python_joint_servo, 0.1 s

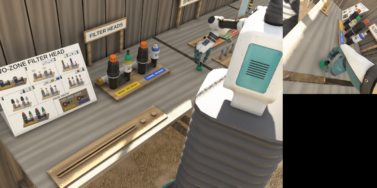R joints -7 63 62 109 -71 -97, 273 -573 59, 0 1 -100, 54 84 1, 30, tips 15 25 124, 23 70 125, 6 69 125, -10 40 66, -21 39 60. Torso joints 460. Base. Camera 9 880 987, 30 -70 -65, -89 -45 6
arm.servo_j([-0.127, 1.104, 1.077, 1.899, -1.246, -1.693])
arm.gripper.move(0.030)
arm.move_thumb(0.015, 0.025, 0.124)
arm.move_index(0.023, 0.070, 0.125)
arm.move_middle(0.006, 0.069, 0.125)
arm.move_ring(-0.010, 0.040, 0.066)
arm.move_little(-0.021, 0.039, 0.060)
torso.move(0.460)
base.move(0.000, 0.000, 0.000)

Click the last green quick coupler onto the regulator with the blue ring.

arm.servo_j([-0.088, 1.068, 1.039, 1.854, -1.264, -1.710])
arm.gripper.move(0.022)
arm.move_thumb(0.015, 0.033, 0.122)
arm.move_index(0.023, 0.066, 0.124)
arm.move_middle(0.006, 0.064, 0.123)
arm.move_ring(-0.010, 0.040, 0.065)
arm.move_little(-0.021, 0.039, 0.059)
